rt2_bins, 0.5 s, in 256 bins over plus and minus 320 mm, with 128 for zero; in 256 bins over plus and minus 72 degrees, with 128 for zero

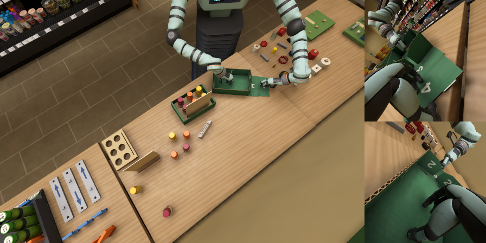R 524 16 15, 0 1 -100, 22 98 1, 33, tips 13 6 104, 13 67 105, 5 37 62. L 554 266 1, -2 -12 -99, 12 99 -12, 28, tips 13 -11 90, 13 -68 91, 5 -36 63. Base. Camera 1104 -210 956, -32 -6 -95, 0 100 -6

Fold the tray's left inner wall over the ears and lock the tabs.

0 128 128 127 128 128 128 154 128 128 128 128 130 128 128 128 128 127 122 128 128 128 128 199 128 128 128 128 128 128 128 128 128 128 128 128
